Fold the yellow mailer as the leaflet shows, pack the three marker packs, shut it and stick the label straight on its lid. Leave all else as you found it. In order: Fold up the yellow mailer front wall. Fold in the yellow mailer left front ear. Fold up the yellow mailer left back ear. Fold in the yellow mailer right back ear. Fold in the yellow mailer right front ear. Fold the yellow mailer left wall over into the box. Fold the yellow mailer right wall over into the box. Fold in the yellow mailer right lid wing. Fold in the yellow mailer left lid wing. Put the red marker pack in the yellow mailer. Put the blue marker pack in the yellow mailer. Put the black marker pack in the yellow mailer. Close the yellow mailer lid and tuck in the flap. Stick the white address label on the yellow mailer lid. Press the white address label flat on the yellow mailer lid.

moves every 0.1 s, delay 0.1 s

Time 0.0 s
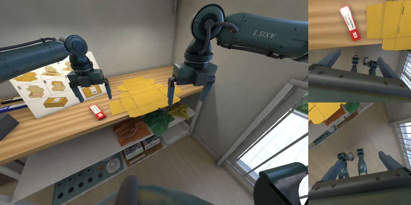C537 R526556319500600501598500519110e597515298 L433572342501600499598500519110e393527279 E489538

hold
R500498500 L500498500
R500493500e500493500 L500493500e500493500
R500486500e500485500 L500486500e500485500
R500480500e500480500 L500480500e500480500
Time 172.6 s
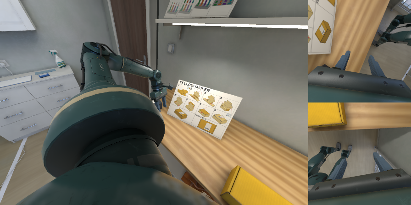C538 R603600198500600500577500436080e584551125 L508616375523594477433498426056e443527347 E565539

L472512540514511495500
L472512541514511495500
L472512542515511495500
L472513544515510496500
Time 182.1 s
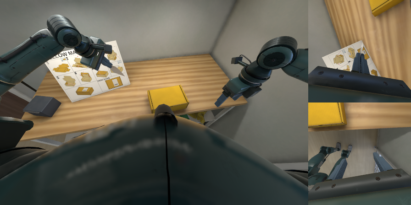C557 R574593307500600500594500535080e628544255 L450585353516588546466548419000e384557287 E504558

L552508495500493499500
L552510493499493499500
L550512492499492499500
L550513491500490499500
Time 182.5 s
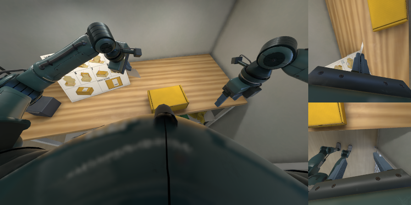C557 R574593307500600500594500535080e628544255 L473589350512588546475547416000e402564300 E504558

L550515489500489499500
L549516489499488499500
L549517489499488499500
L549517491499487499500
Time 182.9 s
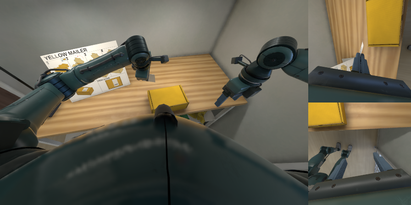C557 R574593307500600500594500535080e628544255 L495596346505588547491547412000e424570307 E504558

L548518492500486499500
L548518494500485499500
L546518496500485500500
L534513498500489500500
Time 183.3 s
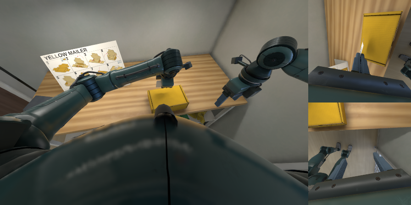C557 R574593307500600500594500535080e628544255 L516603343495589546511547412000e449573306 E504558

L520508499500494500500
L508504500
L502501500
hold
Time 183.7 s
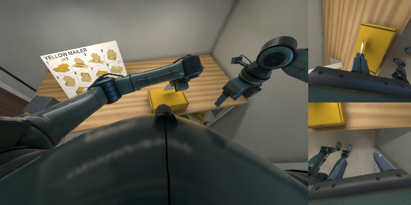C557 R574593307500600500594500535080e628544255 L524606342490588546518547413000e456573305 E504558

L500500500
L500502501500499500500
L499510506500497500500
L499519510500496500500
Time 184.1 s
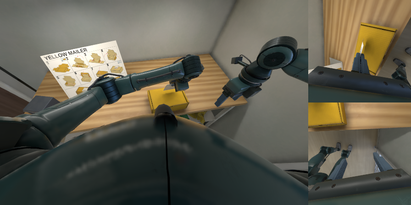C557 R574593307500600500594500535080e628544255 L524607342490588546519547414000e456573305 E504558

L500521503e500504498
L502518493
L503517488
L504517486
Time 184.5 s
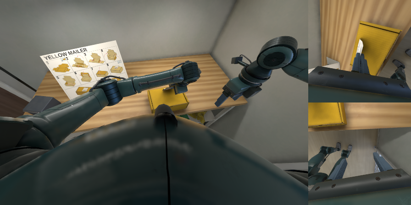C557 R574592307500600500594500535080e628544255 L524615342488588545521547414000e457576303 E504558

L503517488
L503517491
L502517494
L501516494
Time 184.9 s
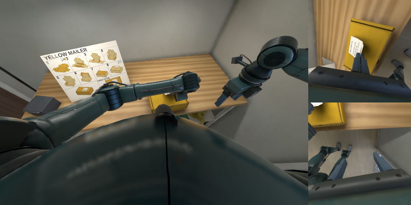C557 R574592307500600500594500535080e628544255 L525623337489588545521547414000e457579301 E504558

L501515495
L501512496
L501507498
hold
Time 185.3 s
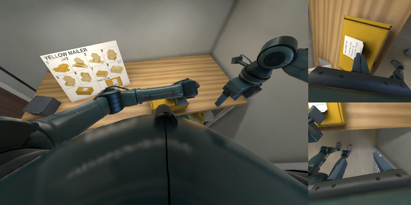C557 R574592307500600500594500535080e628544255 L526629336488588545521547414000e457582299 E504558

hold
hold
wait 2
L501500500
hold
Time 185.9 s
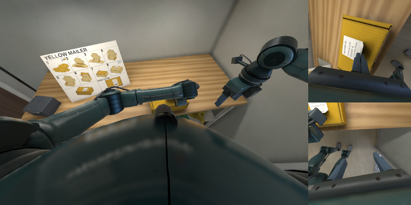C557 R574592307500600500594500535080e628544255 L526629336489588545521547414000e458581299 E504558

hold
hold
L500500500496500498524
L500500500491500497500
L500500500489500498500
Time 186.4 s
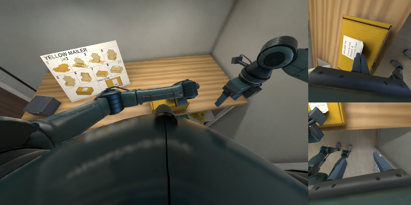C557 R574592307500600500594500535080e628544255 L526629335490590541522543412005e457581299 E504558

L500500500490500498540
L500501500489500497537
L500502499488500497500
L500503499486500497500
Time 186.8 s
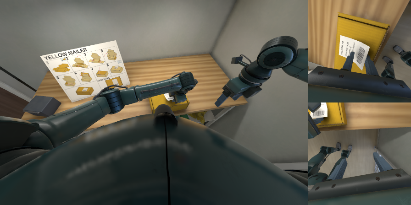C557 R574592307500600500594500535080e628544255 L526629335494596526523526406041e458581300 E504558

L501503498486500496500
L501504498486500496500
L500505498487500497500
L500508499492500498500
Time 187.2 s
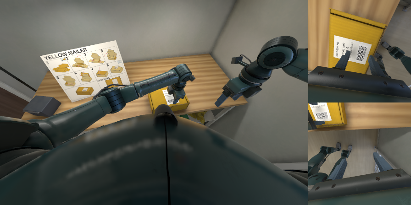C557 R574592307500600500594500535080e628544255 L526631335499600505524505403056e459580300 E504558

L500511500
L500510500
L500506500500500500510
L500496501
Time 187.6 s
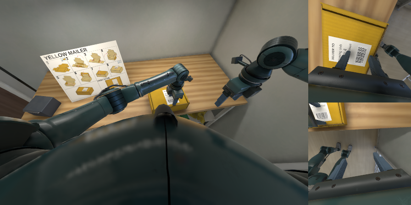C557 R574592307500600500594500535080e628544255 L526634335500600500524500403056e460580299 E504558

L499489504
L496489515
L494494522
L495502519
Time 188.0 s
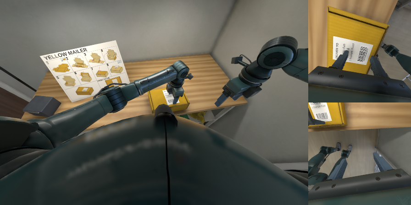C557 R574592307500600500594500535080e628544255 L525631339500600500524500403066e460577301 E504558

L498508511
L499511505
L499511501
L500507500
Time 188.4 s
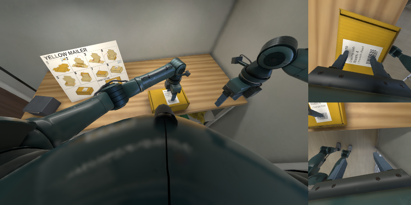C557 R574592307500600500594500535080e628544255 L524634343500600500524500403066e462577301 E504558

hold
hold
L501483497
L502461492500500500500
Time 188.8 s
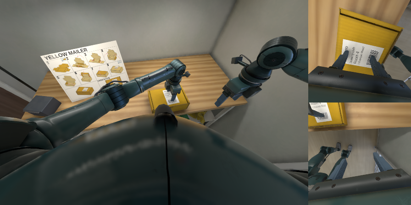C557 R574593307500600500594500535080e628544255 L524632342500600501524501403066e461577301 E504558

L504451483504500501500e491492508
L505454473508500502500
L507455469509500502500e497491506
L508458470508500502500e499480511
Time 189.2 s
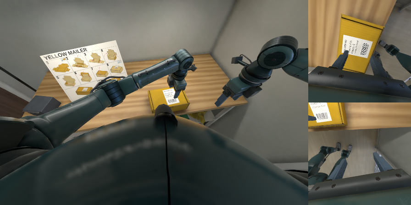C557 R574592307500600500594500535080e628543255 L526613334498600509524509403066e458573304 E504558

L506470477506500502500e500477512
L503482486503500502500e501482509
L501492493501500501500e501489505
L501498498
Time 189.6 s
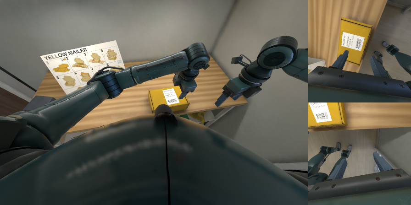C557 R574592307500600500594500535080e628544255 L528602326496598517524517404066e458566308 E504558

hold
hold
hold
hold
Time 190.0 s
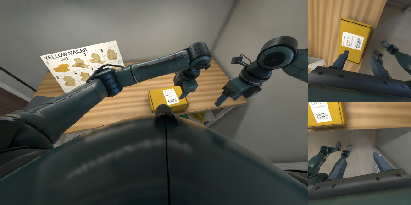C557 R574593307500600500594500535080e628544255 L528602326496598517524517404066e458566308 E504558

hold
hold
hold
hold
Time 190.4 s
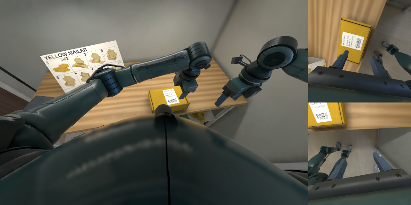C557 R574593307500600500594500535080e628544255 L528602326496598517524517404066e458566308 E504558

hold
hold
hold
hold
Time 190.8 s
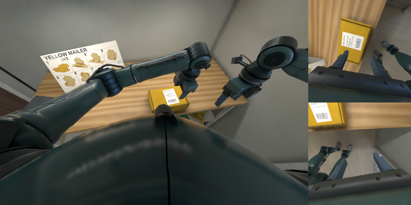C557 R574593307500600500594500535080e628544255 L528602326496598517524517404066e458566308 E504558

done
